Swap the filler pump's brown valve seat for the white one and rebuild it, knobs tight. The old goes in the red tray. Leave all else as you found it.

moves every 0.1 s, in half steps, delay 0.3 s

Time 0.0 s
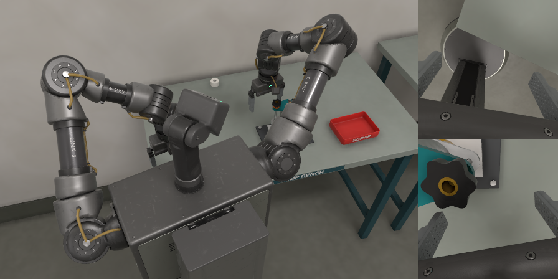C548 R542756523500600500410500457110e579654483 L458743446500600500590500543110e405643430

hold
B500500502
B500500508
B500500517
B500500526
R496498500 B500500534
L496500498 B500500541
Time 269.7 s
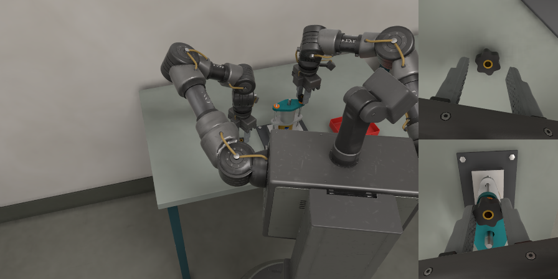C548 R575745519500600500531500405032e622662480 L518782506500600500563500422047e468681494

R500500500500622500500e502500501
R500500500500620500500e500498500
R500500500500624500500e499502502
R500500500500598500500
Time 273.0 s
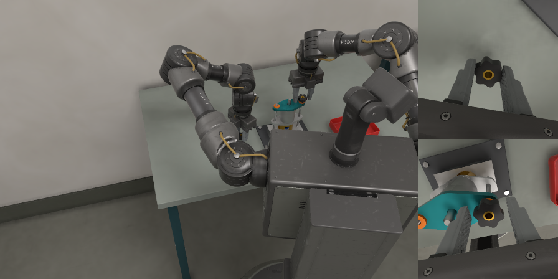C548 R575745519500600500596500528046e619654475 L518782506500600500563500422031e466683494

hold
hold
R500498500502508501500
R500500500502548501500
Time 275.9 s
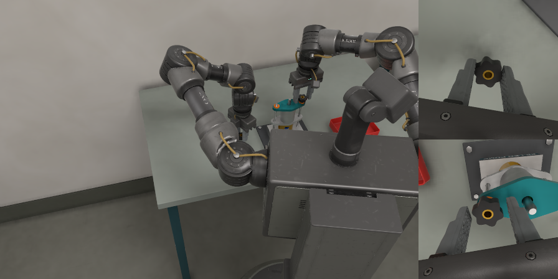C548 R575746519500600500407500464046e623663480 L518782506500600500563500422031e466683494

R500486500 L502488501
R502472501500498500500 L506470501502498501500
R506456501500490500500 L519442503502492501500
R517452502500476500500e504462480 L532420504500488500500
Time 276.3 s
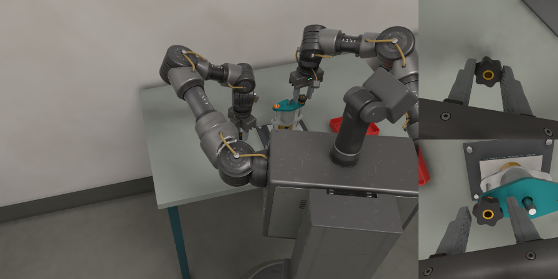C548 R575745519500600500407500463046e623663480 L518781506500600500563500422031e466683494

R539462508500448500500e520458479 L550402509500484500500
R561478513500420500500 L562394511500480500500
R576492516500402500500 L569392515500476500500
R582498517500396500500 L571394516498476499500e563418484
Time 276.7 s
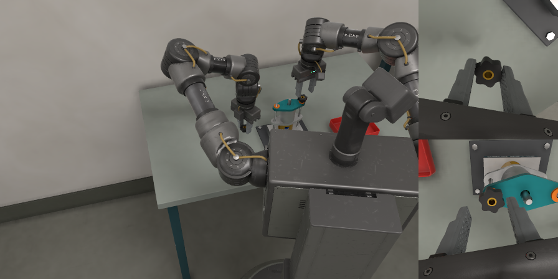C548 R578736520500600500415500447046e624656477 L524766507500600500568500427031e470673493

R582502517500392500500 L572400514498474499500e572416480
R579500518500392500500 L572414514500474500500e573430483
R579500518500390500500e541486491 L569444512500476500500
R579502518500392500500e548500499 L557478513500482500500
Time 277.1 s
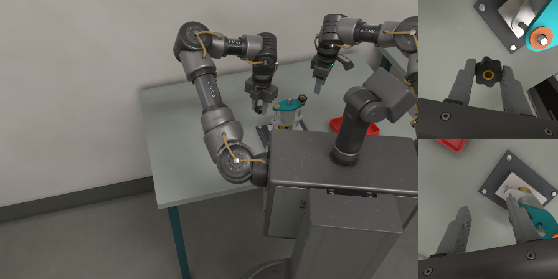C548 R592735523500600500460500408046e632651475 L536747510500600500578500438031e478662491

R580504521500390500500e556514505 L538506509500488500500
R578504520501392498500e553516506 L519520506500494500500
R573502517501400498500e549518506 L506518501
R564500512501408498500e544516503 L500508500501498498500
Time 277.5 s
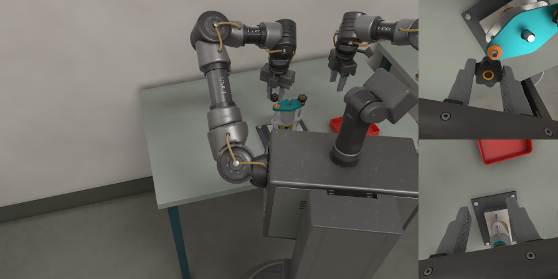C548 R608736527499600500535500406046e641649473 L549738512500600500587500451031e492652490

R547500510500432500500e530514503 L498500499
R530500507500456500500
R514500503500480500500
hold
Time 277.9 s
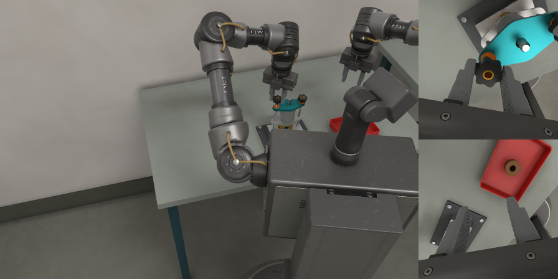C548 R622736530500600500585500448046e651652474 L550741513500600500588500453031e495654491

hold
hold
hold
L500508500
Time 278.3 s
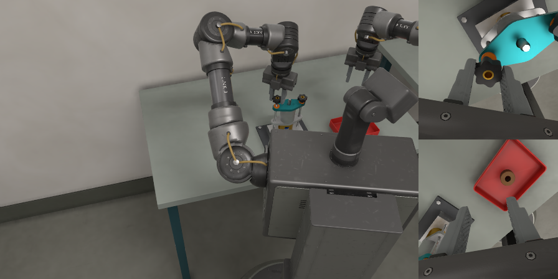C548 R625736531500600500592500460046e653653474 L550740513500600500588500453031e494654491

L500514500
L500518500
L500516500500508500500
L500510500500548500500
L500504500500590500500
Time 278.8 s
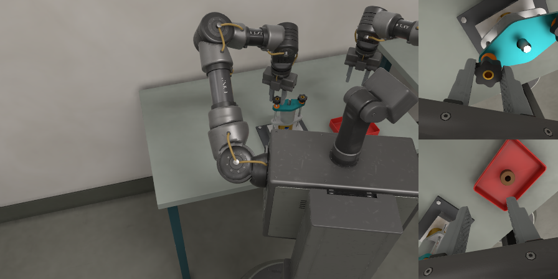C548 R625736531500600500592500460046e653653474 L550742513500600500588500452031e494656492

L500502500500616500500e507482490
L500502500502620501500
L500502500502622501500
L500502500500622500500
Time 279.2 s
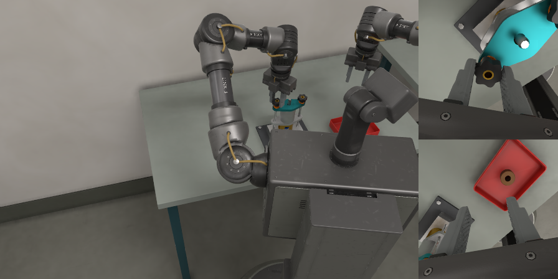C548 R625736531500600500592500460046e653653474 L550744513500600500569500428031e494656492

L500502500502624501500e508482489
L500502500502622501500
L500502500500620500500
L500502500500622500500e508482489
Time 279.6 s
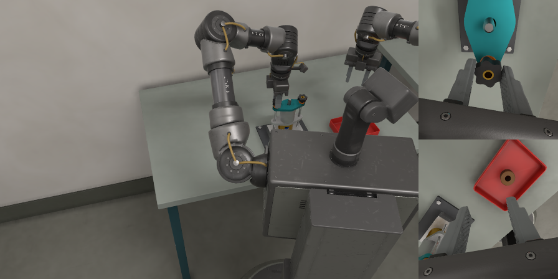C548 R625736531500600500592500460046e653653474 L550744513500600500482500402031e496652490

L500502500502622501500
L500502500502624501500
L500502500500622500500
L500502500500624500500e501496498
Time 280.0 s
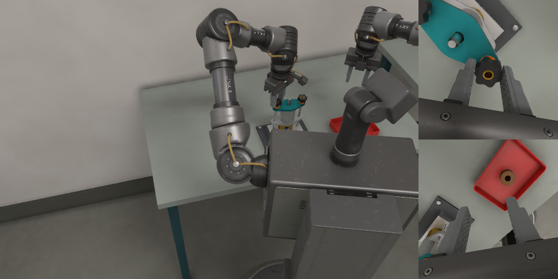C548 R625736531500600500592500460046e653653474 L550744513500600500415500448031e499648488

L500502500500622500500
L500502500500622500500
L500502500501620498500e496504503
L500502500500622500500
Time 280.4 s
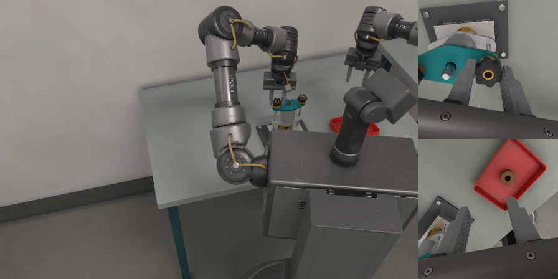C548 R625736531500600500592500460046e653653474 L551744513500600500402500519031e499647487

L500502500500622500500e497502501
L500502500500622500500e496504503
L500502500500620500500
L500502500500622500500e497502501
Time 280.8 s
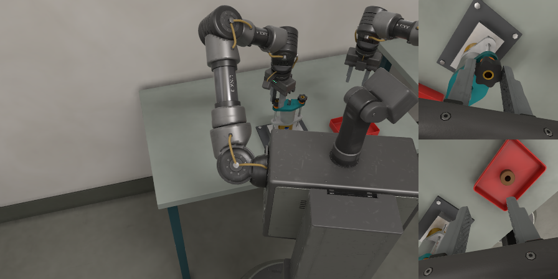C548 R625736531500600500591500460046e653653474 L551744513500600500459500591031e500646487

L500502500500622500500
L500502500500624500500
L500502500500622500500
L500502500500614500500
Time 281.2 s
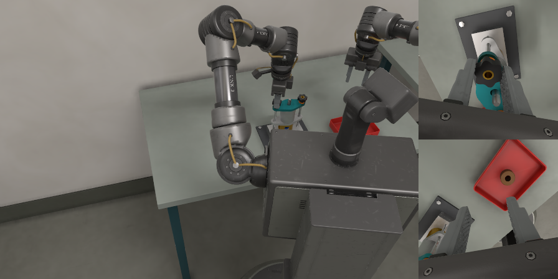C548 R625736531500600500592500460046e653653474 L551744513500600500530500595031e500646487

L500502500500576500500
hold
L500502500500506500500
hold
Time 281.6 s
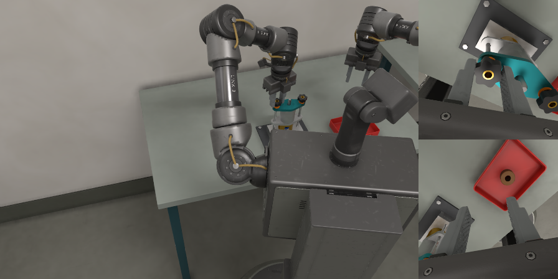C548 R625736531500600500592500460046e653653474 L551744513500600500594500534031e501644485

hold
L500502500500498500514
hold
hold
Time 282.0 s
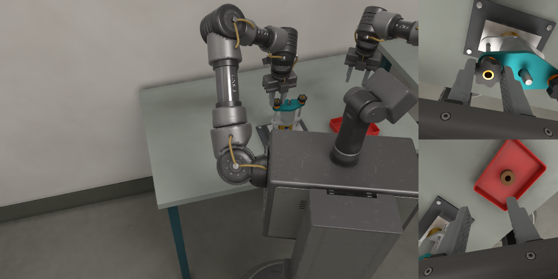C548 R625736531500600500592500460046e653653474 L551744513500600500596500528031e501644485

hold
L500498500500474500500
L500498500500430500500
L500500500500394500500
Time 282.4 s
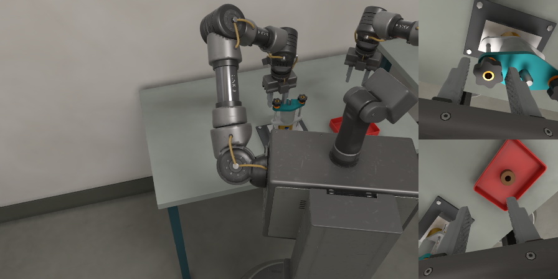C548 R625736531500600500592500460046e653653474 L550745513500600500596500528045e501644485

L500500500500378500500
L498500499500380500500
L498500499500378500500e490514510
L501500498500378500500
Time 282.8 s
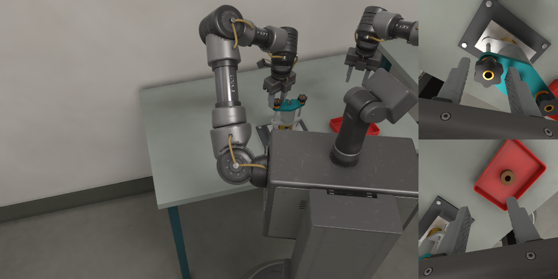C548 R625736531500600500591500460046e653653474 L550744513500600500570500572045e499647487

L501498498500376500500
R500500500 L500500500500378500500
L499500502500378500500e492514507
L500500500500380500500
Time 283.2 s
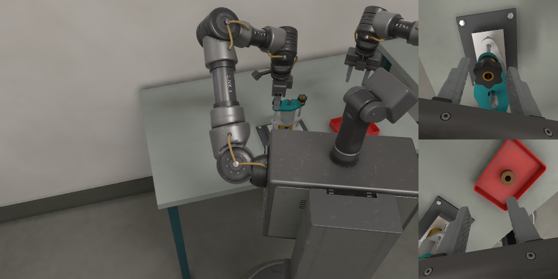C548 R625736531500600500591500460046e653653474 L550744513500600500503500600045e498649489

L501500498500378500500
L501500498500378500500
L500500500500376500500e495514509
L500500500500378500500
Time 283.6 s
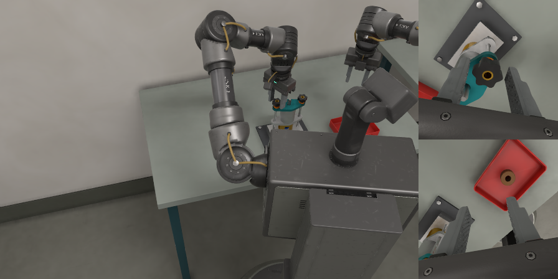C548 R625736531500600500592500460046e653653474 L550744513500600500421500561045e495654491

L500498500500380500500
L500500500500378500500e497510505
L500500500500380500500e502492496
L500500500500376500500
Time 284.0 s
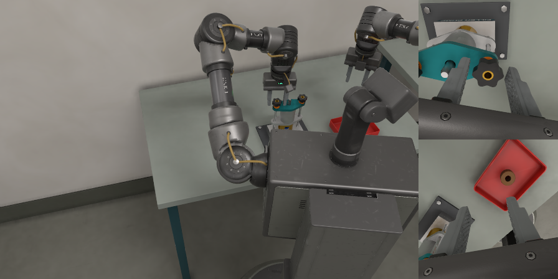C548 R625736531500600500592500460046e653653474 L550744513500600500400500491045e495656492

L501498498500378500500e499504502
L498500499500378500500e501498498
L500500500500378500500e503492495
L500498500500380500500
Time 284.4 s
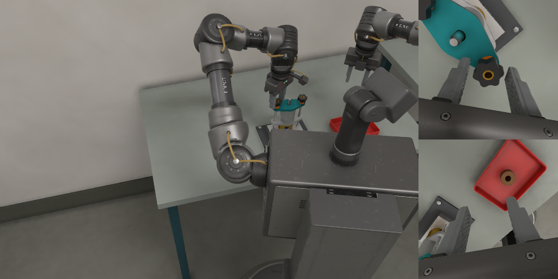C548 R625736531500600500592500460046e653653474 L551744513500600500440500420045e494657493

L501500498498378499500e499504502
L500500500498378499500e501494498
L500500500500380500500
L500498500500404500500
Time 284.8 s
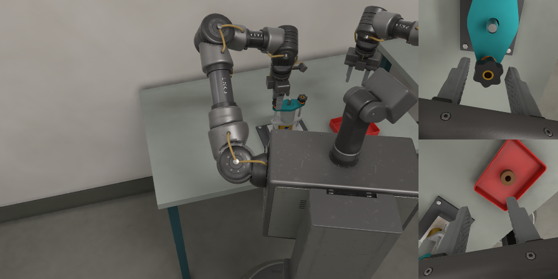C548 R625736531500600500592500460046e653653474 L550744513500600500531500405045e494657493

L500500500500448500500
L500500500500484500478
L498500499500498500500
hold
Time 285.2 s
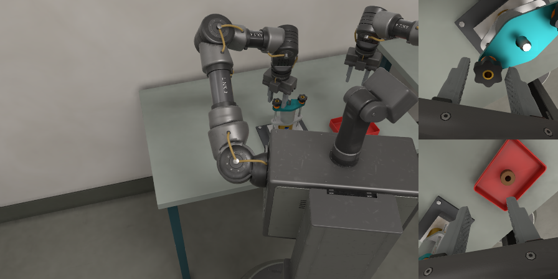C548 R625736531500600500591500460046e653653474 L551744513500600500584500446045e494657493

hold
hold
hold
L500500500500526500500
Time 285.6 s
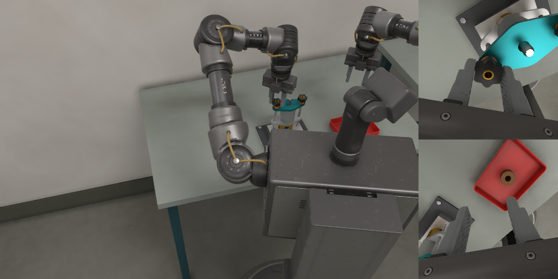C548 R625736531500600500591500460046e653653474 L550744513500600500588500453032e494658493

L500500500500570500500e505486491
L500500500500606500500
L500500500500620500500
L500500500500624500500e505482491
L500500500500622500500
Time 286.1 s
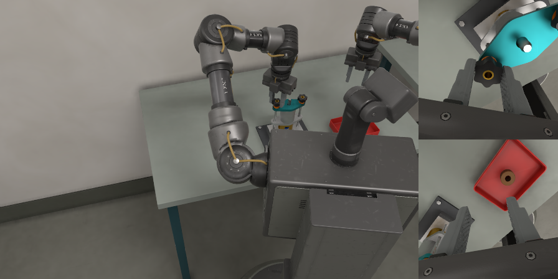C548 R625736531500600500592500460046e653653474 L550744513500600500576500435031e494657493

L500500500500622500500
L500500500500622500500e506482489
L500500500500624500500
L500500500500622500500
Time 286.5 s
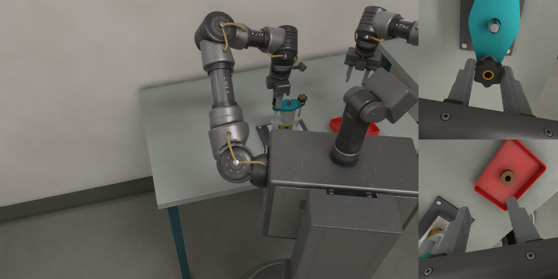C548 R625736531500600500592500460046e653653474 L550744513500600500503500400031e496653491

L500500500500622500500e508482489
L500500500500624500500
L500500500500620500500
L500500500500622500500
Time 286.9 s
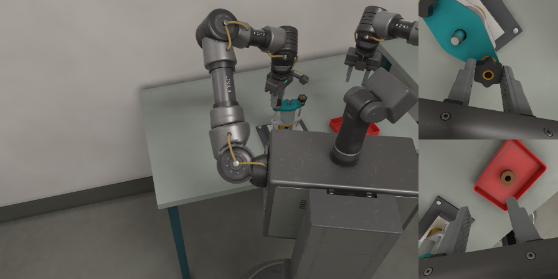C548 R625736531500600500592500460046e653653474 L550744513500600500428500431031e497650489

L500500500500622500500
L498500499500624500500e500496496
L498500499500622500500
L498500499500620500500e497502501
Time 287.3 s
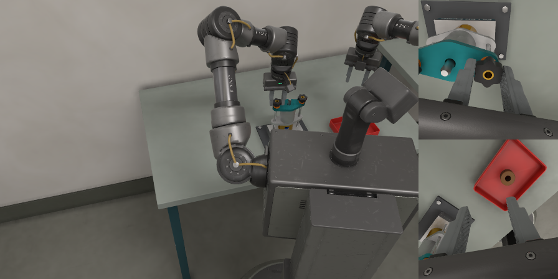C548 R625736531500600500592500460046e653653474 L550744513500600500400500508031e499647487

L500500500500620500500
L500500500500622500500
L500500500500622500500e496502503
L500500500500624500500
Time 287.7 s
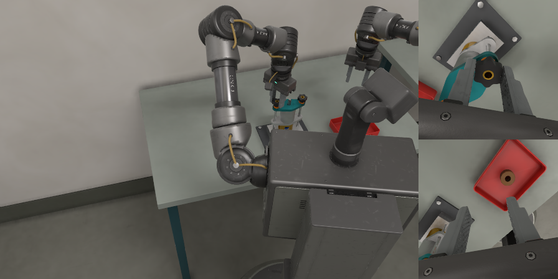C548 R625736531500600500591500460046e653653474 L551744513500600500440500580031e499647487

L498500499500622500500
L498500499500622500500e497502501
L500500500500620500500
L500500500500622500500
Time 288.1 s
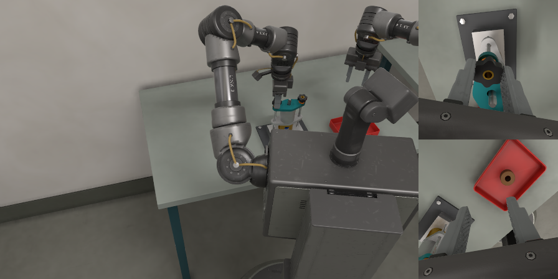C548 R625736531500600500591500460046e653653474 L551744513500600500531500595031e500646486

L500500500500598500500
L500500500500552500500
hold
hold
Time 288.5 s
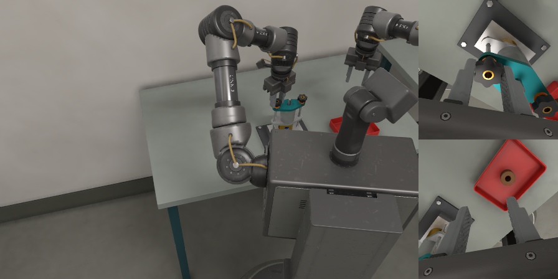C548 R625736531500600500592500460046e653653474 L551744513500600500587500549031e500646486

hold
L500500500500500500514
hold
hold
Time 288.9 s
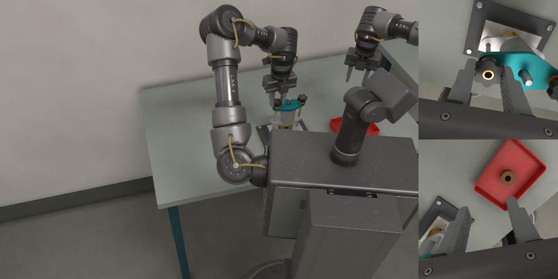C548 R625736531500600500592500460046e653653474 L551744513500600500596500528031e500645486

hold
L498500499500474500500
L498500499500430500500
L500500500500394500500
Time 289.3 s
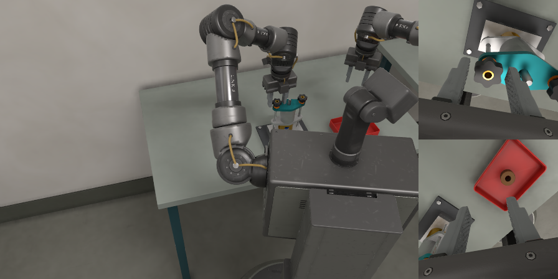C548 R625736531500600500592500460046e653653474 L550745513500600500596500528045e500645486

L500500500500378500500
L500500500500378500500
L501498498500378500500e491514509
L501498498500380500500
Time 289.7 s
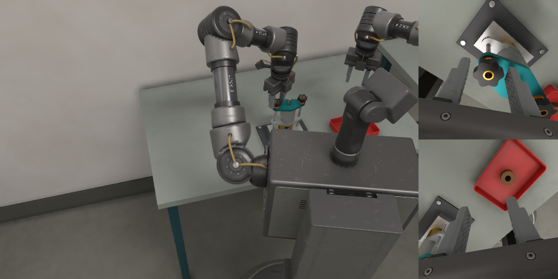C548 R625736531500600500592500460046e653653474 L550744513500600500570500572045e499647487

L500500500500378500500
L500500500500378500500e493514510
L500500500500378500500
L500500500500380500500
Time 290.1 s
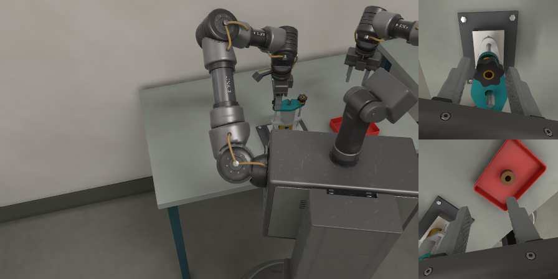C548 R625736531500600500591500460046e653653474 L551744513500600500482500598045e497652490

L498500499500378500500
L498500499500378500500e494514506
L500500500500378500500
L500500500500380500500
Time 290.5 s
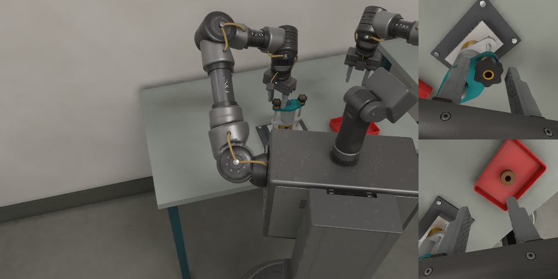C548 R625736531500600500591500460046e653653474 L550744513500600500414500552045e495655492

L501500498500380500500e500506504
L500500500500378500500e504492497
L500500500500378500500
L501500498500378500500e499506502
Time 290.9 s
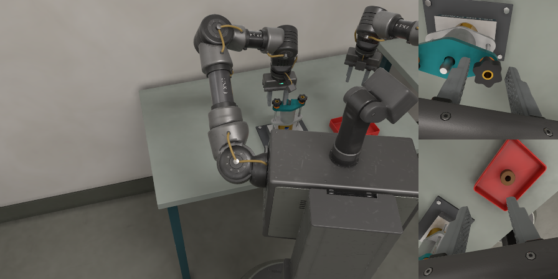C548 R625736531500600500592500460046e653653474 L550744513500600500402500481045e494657493

L500500500500378500500e502496496
L500498500500378500500
L500498500500378500500e499502502
L501500498498378499500e500500500
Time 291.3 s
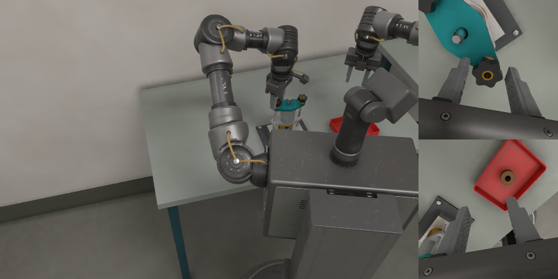C548 R625736531500600500591500460046e653653474 L550745513500600500449500414045e494658493

L500500500500380500500e502492496
L500500500500378500500
L500500500500378500500e495510504
L500500500500404500500
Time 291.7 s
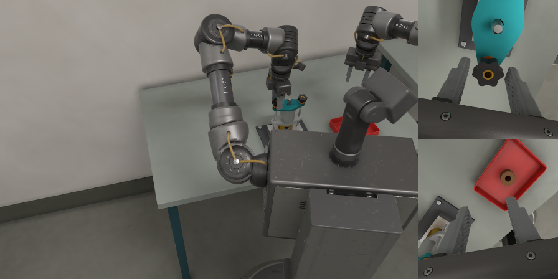C548 R625736531500600500592500460046e653653474 L551744513500600500541500409045e495657493

L498500499500450500500
L498500499500484500477
hold
hold
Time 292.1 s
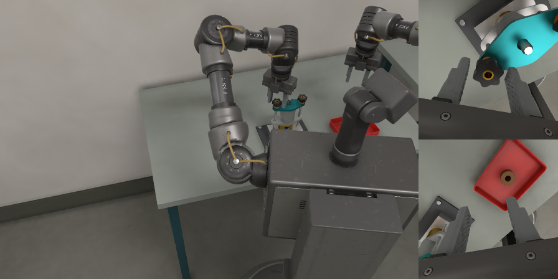C548 R625736531500600500592500460046e653653474 L550744513500600500587500450045e494658493

hold
L500500500
hold
L500500500500526500500
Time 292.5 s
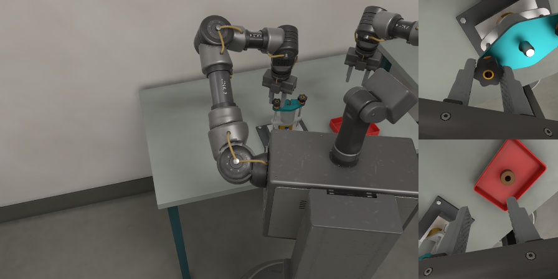C548 R625736531500600500591500460046e653653474 L550744513500600500588500452032e494658494

L500500500500570500500
L500500500500606500500e504484493
L500500500500620500500
L500500500500620500500
L500500500500624500500e506482489
